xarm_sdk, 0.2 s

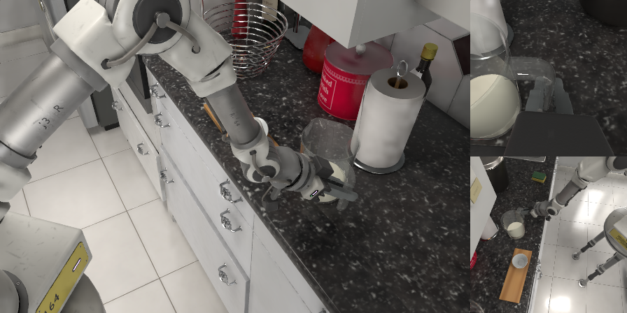R 484 460 986, 68 42 -60, 50 -86 -3, 10. Camera 415 -150 1649, -19 68 -71, 96 27 1
arm.set_servo_cartesian([484.2, 460.1, 986.4, -177.0, -53.2, 27.8])
arm.set_gripper_position(102)

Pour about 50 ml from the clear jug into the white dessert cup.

arm.set_servo_cartesian([484.1, 460.2, 989.5, -176.9, -53.0, 28.1])
arm.set_gripper_position(2)
